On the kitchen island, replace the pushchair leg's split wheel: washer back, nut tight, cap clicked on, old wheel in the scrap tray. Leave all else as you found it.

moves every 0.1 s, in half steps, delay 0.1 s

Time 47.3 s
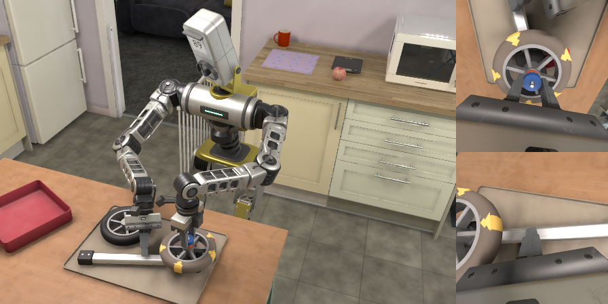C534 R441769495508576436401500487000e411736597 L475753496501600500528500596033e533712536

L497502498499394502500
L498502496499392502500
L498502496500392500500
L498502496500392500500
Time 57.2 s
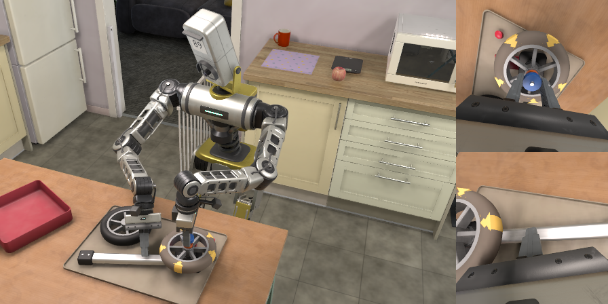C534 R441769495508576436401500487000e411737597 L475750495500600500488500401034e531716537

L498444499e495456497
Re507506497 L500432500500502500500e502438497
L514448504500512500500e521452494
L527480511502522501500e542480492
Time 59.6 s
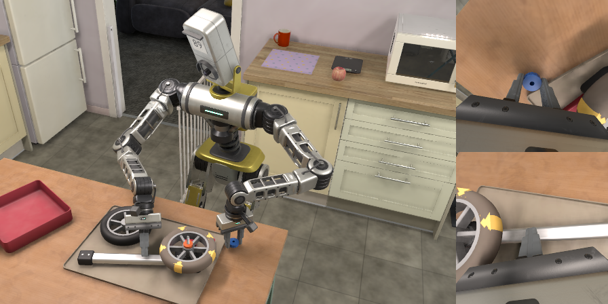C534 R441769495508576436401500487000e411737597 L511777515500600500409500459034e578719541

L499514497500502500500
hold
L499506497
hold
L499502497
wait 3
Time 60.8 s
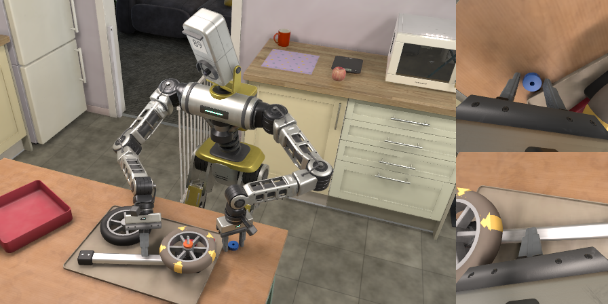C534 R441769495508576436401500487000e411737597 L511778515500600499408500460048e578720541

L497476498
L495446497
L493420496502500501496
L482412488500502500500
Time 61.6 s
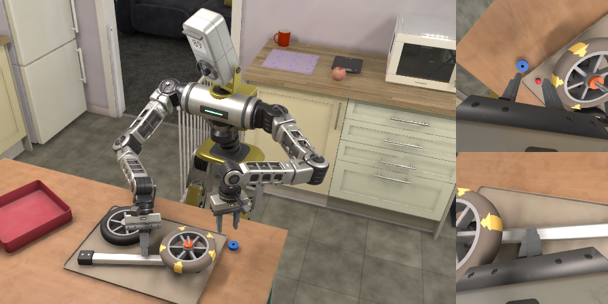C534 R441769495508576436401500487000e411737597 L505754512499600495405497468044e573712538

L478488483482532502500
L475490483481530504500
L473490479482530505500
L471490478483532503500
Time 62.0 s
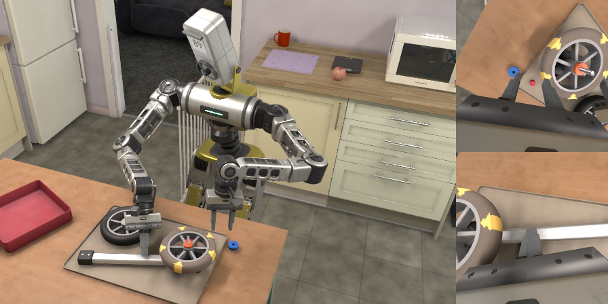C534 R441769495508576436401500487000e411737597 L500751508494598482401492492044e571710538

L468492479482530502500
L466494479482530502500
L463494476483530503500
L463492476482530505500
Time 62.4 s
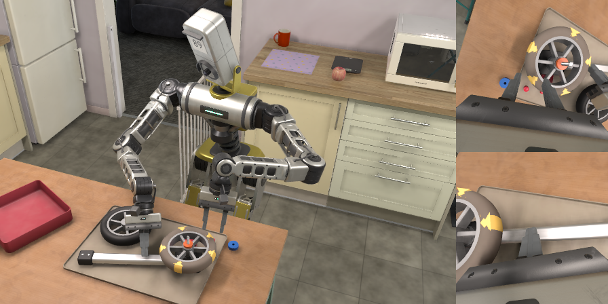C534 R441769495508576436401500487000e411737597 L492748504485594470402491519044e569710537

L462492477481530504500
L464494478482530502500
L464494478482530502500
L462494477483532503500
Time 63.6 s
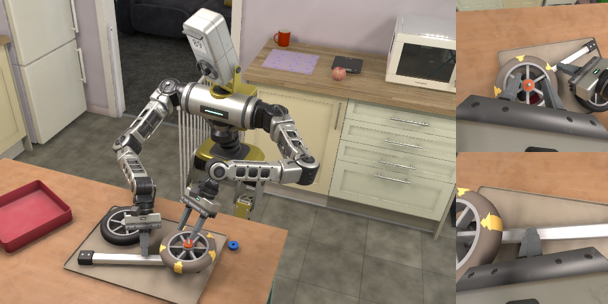C534 R441769495508576436401500487000e411737597 L473743494459580457427500568044e565710536

hold
L499504497
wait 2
L499502497
hold
L499512497
L499526497
L502542497
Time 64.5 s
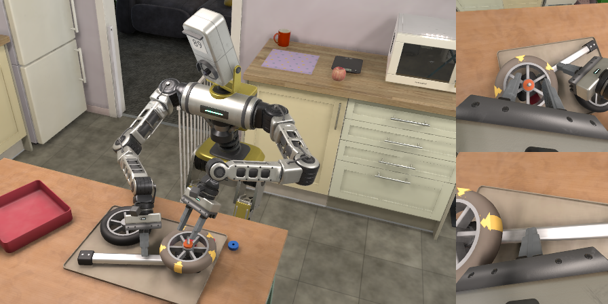C534 R441769495508576436401500487000e411737597 L474745494459580456427500568044e565712536

L502550497
L502544497
L499530497
L499514497
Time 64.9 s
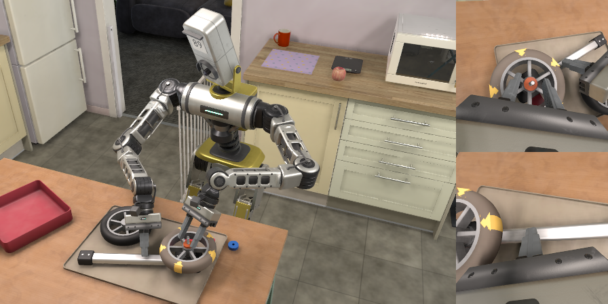C534 R441769495508576436401500487000e411737597 L474753494459580457427500568044e566715536

L499508497
hold
hold
L499502497500500500460
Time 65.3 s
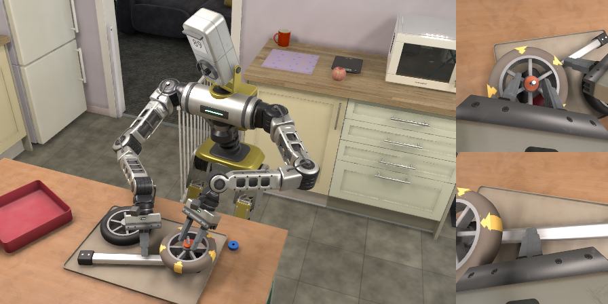C534 R441769495508576436401500487000e411737597 L474755494459580456427500568044e566716537

L499502497500500500460
L499502497500500500460
L499502497501500498490
L499502497501500498490
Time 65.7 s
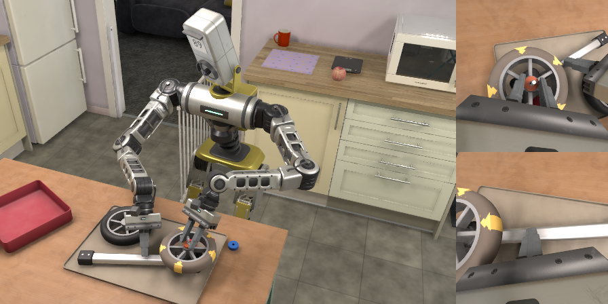C534 R441769495508576436401500487000e411737597 L474755494459580456427500568028e566716537

L499502497500500500490
hold
hold
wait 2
R499512502 L499490497
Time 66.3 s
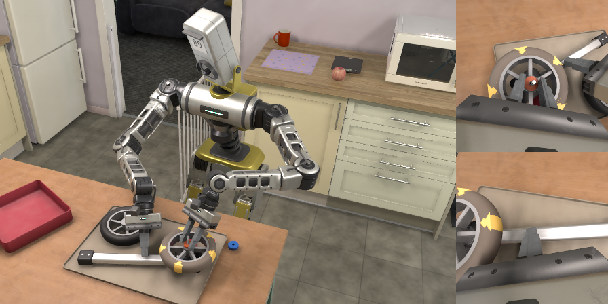C534 R441769495508576436401500487000e411737597 L474755494459580456427500568028e566715537

R497492501 L499476497
R499454502 L499460497
R503414499 L498450499
R513400499 L500438500
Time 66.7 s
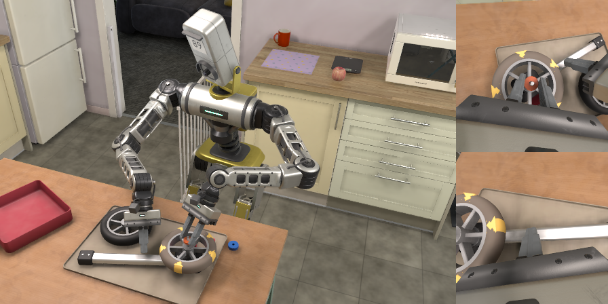C534 R441763495508577437401500487000e411734596 L474748494460581457427500568028e566714536

R524404499500498500540 L503430499
R544418498500492500540 L521428502500496500500
R563438499500482500534 L543436504500492500500
R579464497502474501500 L570470506500486500500
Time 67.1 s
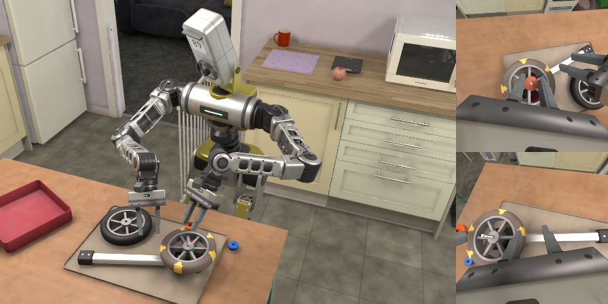C534 R448744495511577438401500483050e412724592 L477733494460580455425500567028e566708536

R589486497502468501500 L589506507500482500500e570498525
R595504498500466500500 L598526508502480501500e577504532
R592514499498470499500 L598528508502480501500
R570516499500478500500 L593528509501480498500
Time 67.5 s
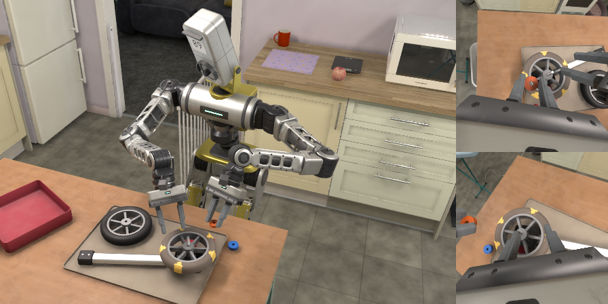C534 R470742494526578443409500458049e423721586 L499735496467580450416499554028e585707543

R546512499500486500500 L587524507501482498500
R522506500 L564518504500486500500
R506502499500498500500 L541512503500492500500
L518508502
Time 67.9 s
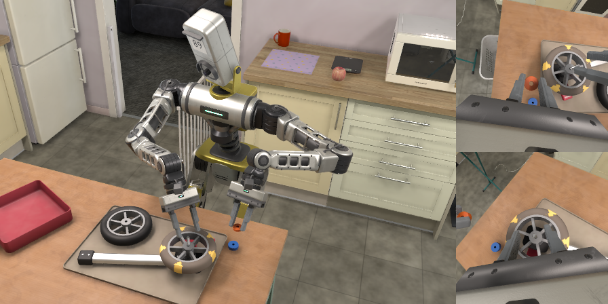C534 R476743494530578445412500452049e427721585 L514739497473580447411500545028e595708551

L504502501
hold
hold
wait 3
L501498503
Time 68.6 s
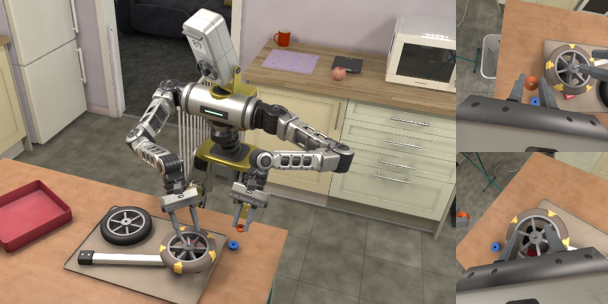C534 R476743494530578445412500452049e427721585 L514739497473580447411500545028e595708551

hold
hold
hold
R500516500
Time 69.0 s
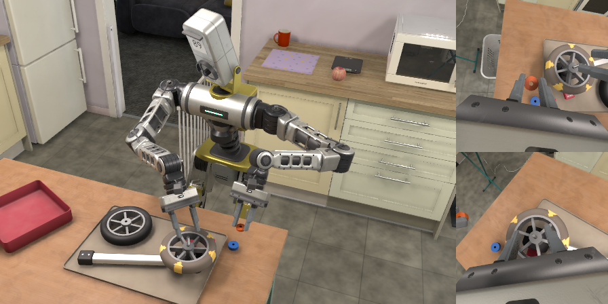C534 R476743494530578445412500452049e427721585 L514739497473580447411500545028e596708551

R499534502
R499552502
R498560499
R498550499
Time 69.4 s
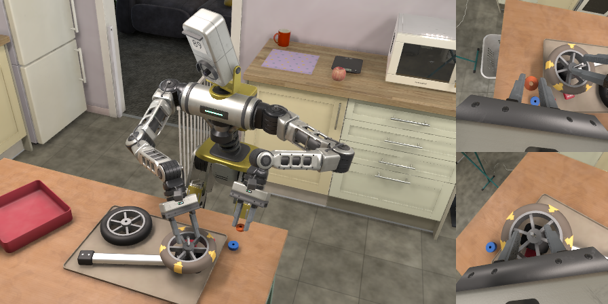C534 R476753494530578445412500452049e427726587 L514739497473580447411500545028e596708551

R500530500
R500512500
hold
hold
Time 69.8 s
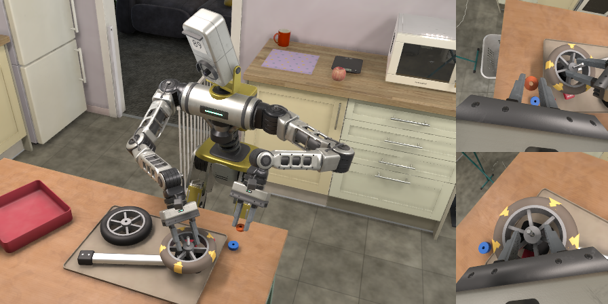C534 R476757494530578445412500452049e427728587 L514739497473580447411500545028e596708551

R500500500500500500460
R500500500500500500460
R500500500500500500465
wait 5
R500484500
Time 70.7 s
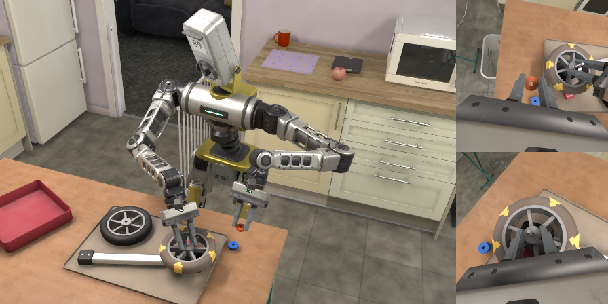C534 R476757494530578445412500452033e427728587 L514739497473580447411500545028e596708551

R500464500
R502444501
R502434501
R500430500
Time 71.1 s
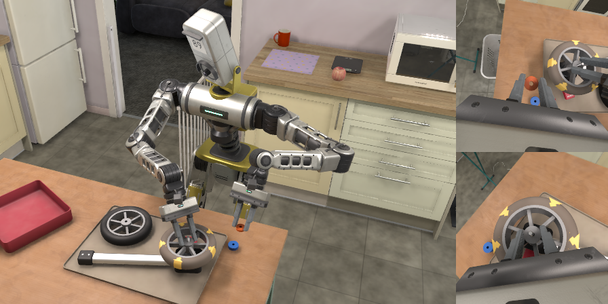C534 R476749494530578445412500452033e426723586 L514739497473580447411500545028e596708551

R498426499e507466493
R497412501
R491404503
R465420513498504499500
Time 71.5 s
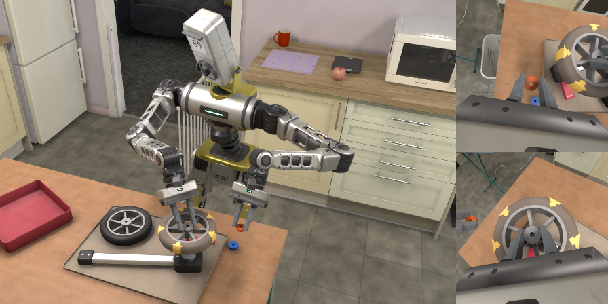C534 R475731494530578445412500452033e428713584 L514739497473580447411500545028e596708551

R436448520498508499500
R412478523500518500500
R406502526500526500500
R401516530500528500500
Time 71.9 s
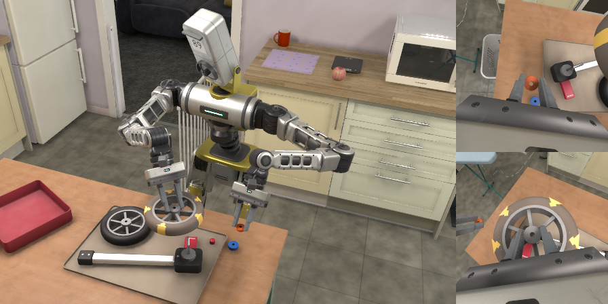C534 R463722498526578442409500459033e419711587 L514739497473580447411500545028e596708551

R395520531500524500500
R395520531500522500500
R395520531500522500500e445526543
R395520531503524499500
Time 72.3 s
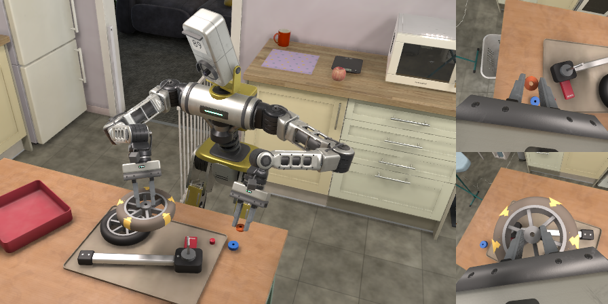C534 R441726505515577438403500477033e404716596 L514739497473580447411500545028e596708551

R395520531500524500500
R397520532500522500500
R397520532500522500500
R395518531500524500500
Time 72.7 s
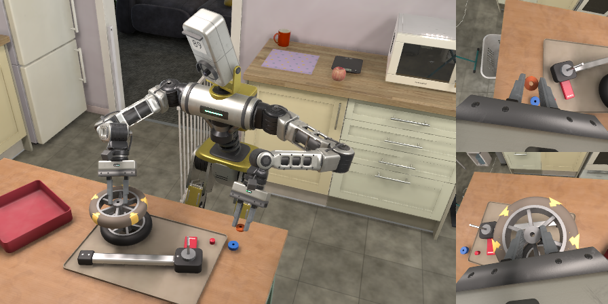C534 R418730512504578437400500494033e393721606 L514739497473580447411500545028e596708551

R395520531500524500500
R396518534500522500500
R396520534502522501500
R396520534502524501500
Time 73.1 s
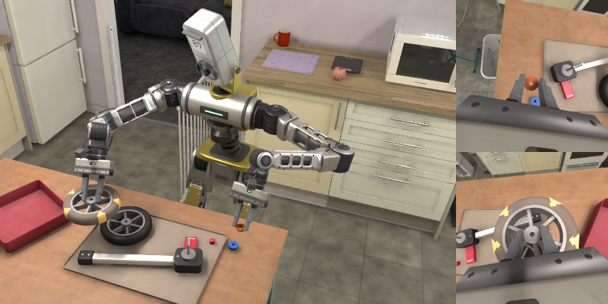C534 R395735519493578437401500512033e386723617 L514739497473580447411500545028e596708551

R396520534500524500500
R396518534500524500500
R394518533500524500500
R397520532499522502500
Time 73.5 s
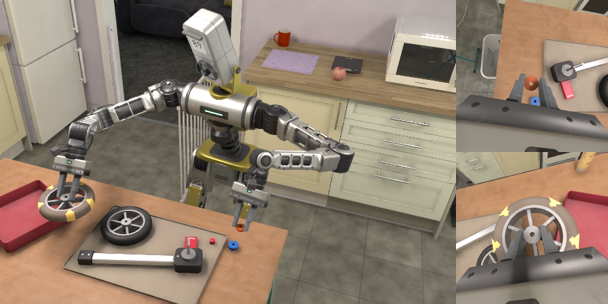C534 R369740528480578441405500532033e380724628 L514739497473580447411500545028e596708551

R396520534499522502500
R396518534500524500500
R397518535500524500500
R404522532500524500500
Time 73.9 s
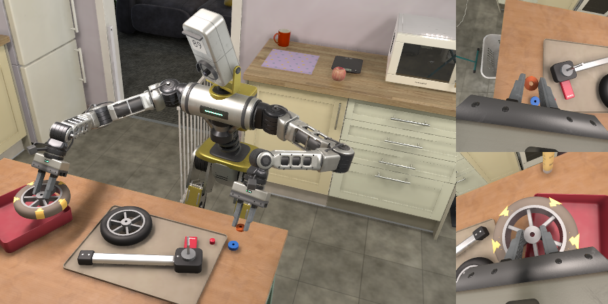C534 R346744535470578445412500548033e378723633 L514739497473580447411500545028e596708551

R413532529500524500500
R438558521499516502500
R462584513
R481588507
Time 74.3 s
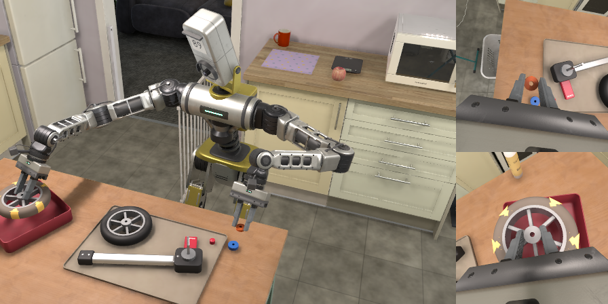C534 R331752540463578449419500559033e379725633 L514739497473580447411500545028e596708551

R496576502
R503552499
R501530498
R500512500
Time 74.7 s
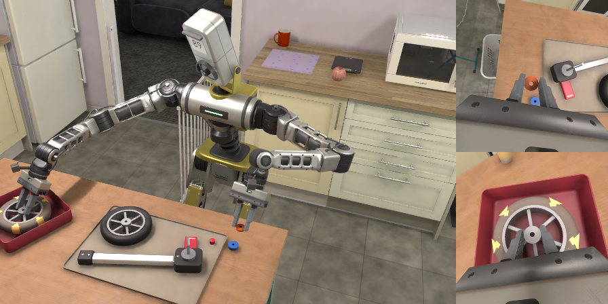C534 R328769541463577449419500559033e380731634 L514739497473580447411500545028e596708551

hold
hold
R500500500500500500500
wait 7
R500500500500500500516
hold
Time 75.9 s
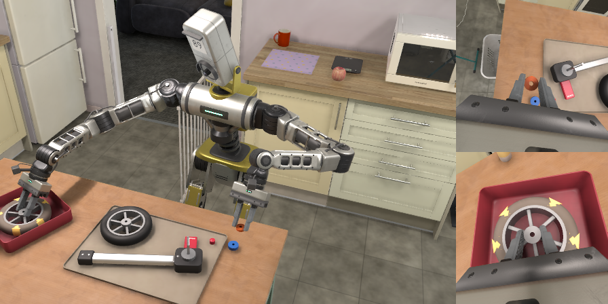C534 R328770541462577449419500559033e380731634 L514739497473580447411500545028e596708551

hold
hold
hold
R500492500
R500478500501500498500
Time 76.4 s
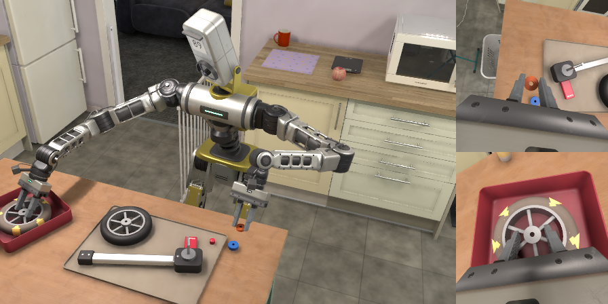C534 R328769541462577449419500559049e380731634 L514739497473580447411500545028e596708551

R510458499503498499500
R523442498502494501500
R549452494500486500500
R582480489500476500500
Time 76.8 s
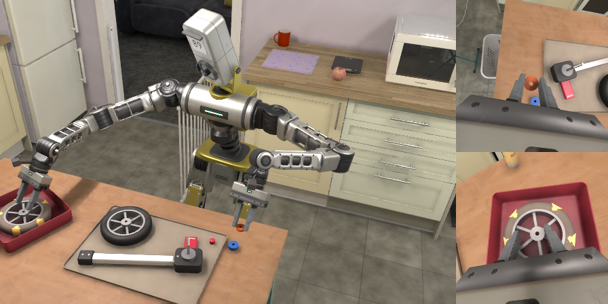C534 R332760541464578448418500557049e379728635 L514739497473580447411500545028e596708551

R603502487501470498500
R609504488501468498500
R610504489501468498500
R609506488503470499500
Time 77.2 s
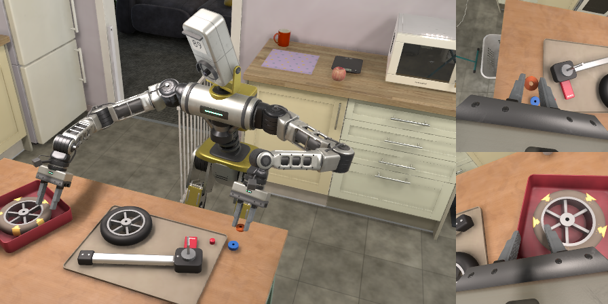C534 R354759538477578442407500537049e378730639 L514739497473581447411500545028e596708551

R610504487501468498500
R610504487500468500500
R609504488500468500500
R610504489501468498500
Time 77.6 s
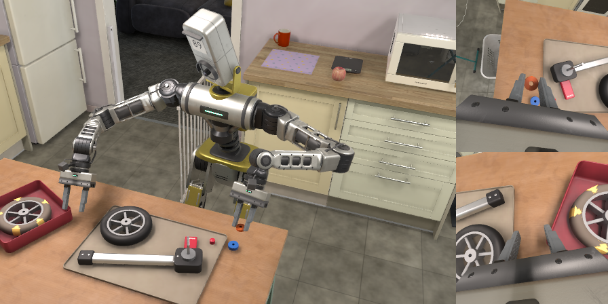C534 R381760535493578438401499511049e379732639 L514739497473580447411500545028e596708551

R610504489501470498500
R609504488502470501500
R606504489502468501500
R603502489501470498500
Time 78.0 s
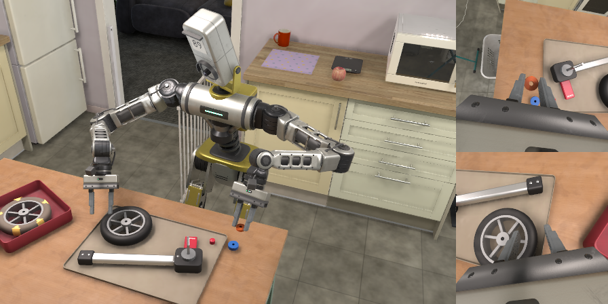C534 R402761533505579439400499491049e381734635 L514739497473580447411500545028e596708551

R587502493501476498500
R558502496501484498500
R530500498500490500500
R512500501
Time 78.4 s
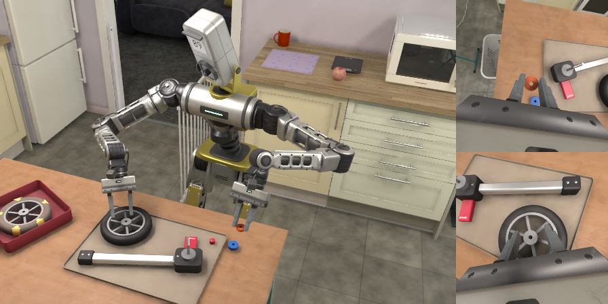C534 R418761531515579441403500475049e384736629 L514739497473580447411500545028e596708551

hold
R500502500
R498502499
hold
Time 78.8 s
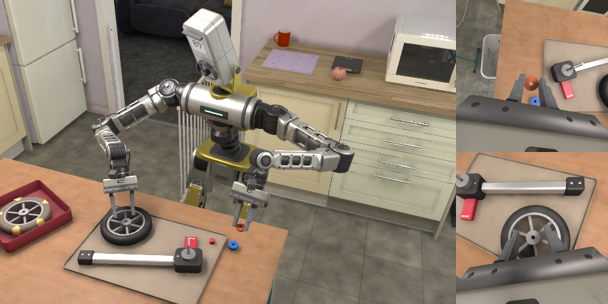C534 R419761531516579441403500474049e385737628 L514739497473580447411500545028e596708551

hold
hold
R502510504
R504520505
R502530504500498500500
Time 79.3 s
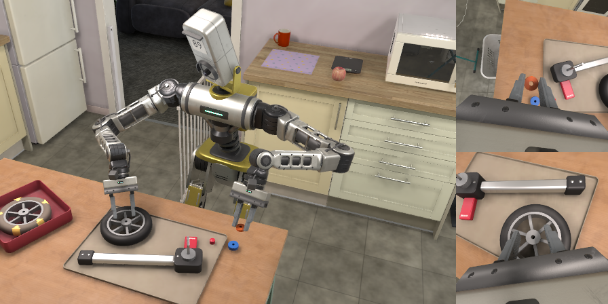C534 R419763532516579441403500474049e385737629 L514739497473580447411500545028e596708551

R501534503
R499530502
R500518500
hold
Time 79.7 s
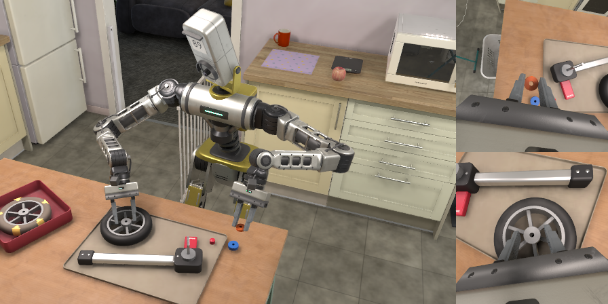C534 R419769532516579441404500473049e385739630 L514739497473580447411500545028e596708551

R501504498
R500500500500500500460
R500500500500500500460
R500500500500500500467
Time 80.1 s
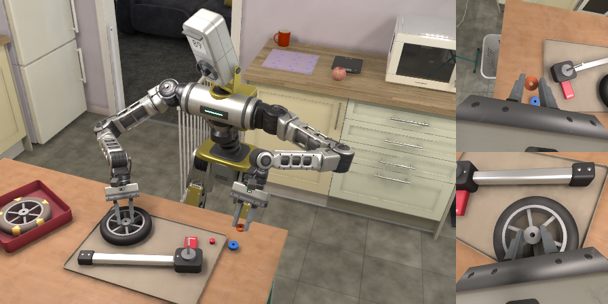C534 R419770532516579441404500473033e385740630 L514739497473580447411500545028e596708551

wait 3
R500484500
R503464499
R514438490
R531424479
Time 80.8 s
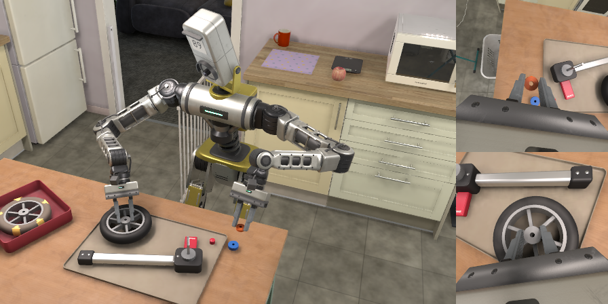C534 R420765532516580442404500473033e385737628 L514739497473580447411500545028e596708551

R554428466500498500500
R570440456500496500500
R578446451500496500500
R579448450498496499500
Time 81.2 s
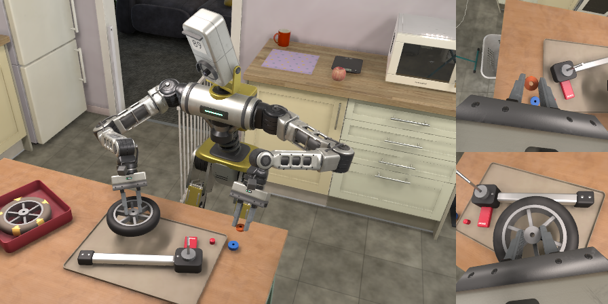C534 R432750524517580442404500471033e392732612 L514739497473580447411500545028e596708551

R578448451498496499500
R578446451
R578446451500496500500
R580450452
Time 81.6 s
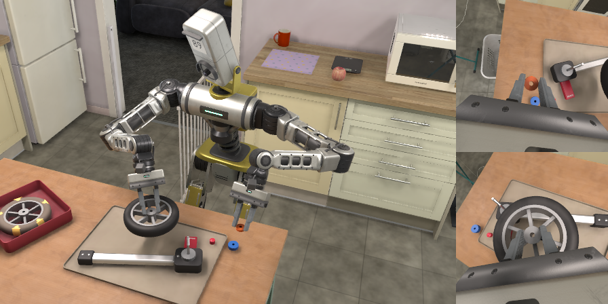C534 R450739512519580442405500469033e404724597 L514739497473580447411500545028e596708551

R577460453497496501500
R570474456497496501500
R545502472
R519522489
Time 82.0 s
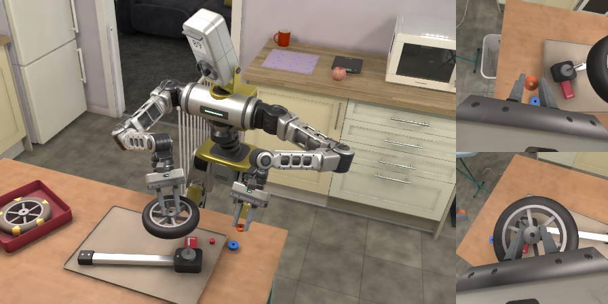C534 R464732503520580443406500466033e415718589 L514739497473580447411500545028e596708551

R501520498
R500506500
hold
hold
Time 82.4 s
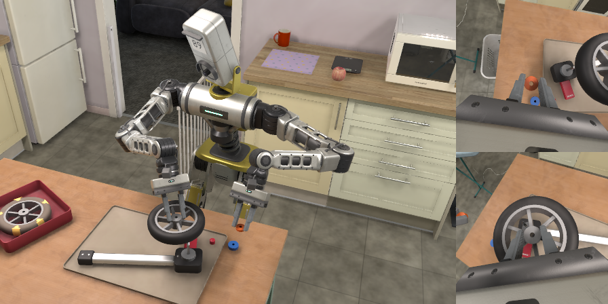C534 R467736502520579443406500466033e417719588 L514739497473580447411500545028e596708551

hold
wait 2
R507500493
R518504483
R533506476
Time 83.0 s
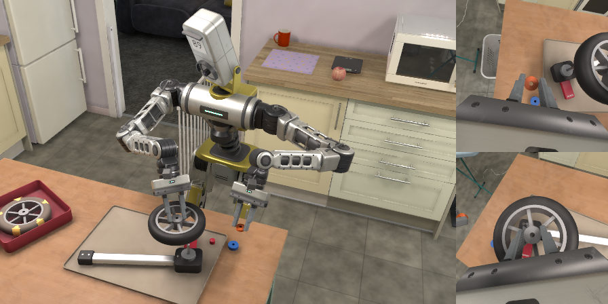C534 R468736500521579443406500466033e420719587 L514739497473581447411500545028e596708551

R539508471
R534506474
R522504481
R511506491
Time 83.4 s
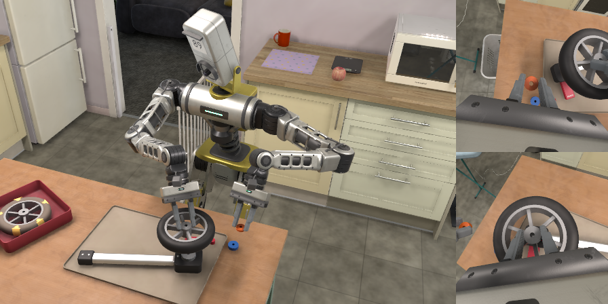C534 R475738495520579443406500466033e427717585 L514739497473580447411500545028e596708551

R505510496
R500512500
R500512500
hold
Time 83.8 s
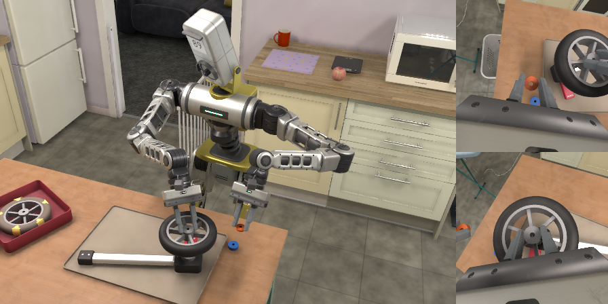C534 R476740494521579443406500466033e428717584 L514739497473580447411500545028e596708551

hold
R499498502
hold
R500500500
R500508500
R500518500
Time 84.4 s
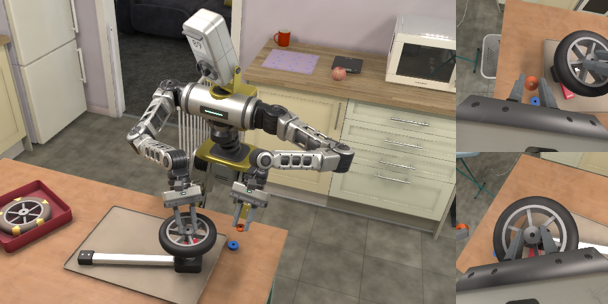C534 R476741494521579443406500466033e428718584 L514739497473580447411500545028e596708551

R499526502
R499530502
R500524500
R500516500
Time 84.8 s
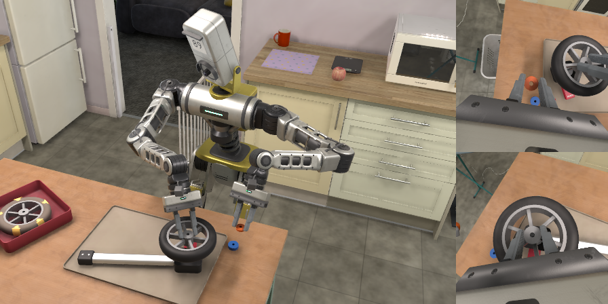C534 R476746494521579443406500466033e428721585 L514739497473580447411500545028e596708551

R500508500
hold
hold
hold
